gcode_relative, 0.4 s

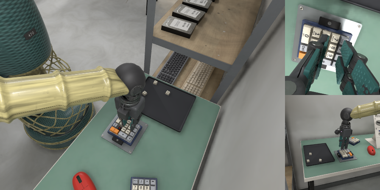R 764 -162 81, -1 0 -100, 99 -11 -1, 24. Camera 905 -425 658, -21 55 -81, 92 39 3

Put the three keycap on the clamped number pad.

G91 G1 X1.2 Y66.5 Z14.3 A-0.2 B-0.4 C0.5 S24.0
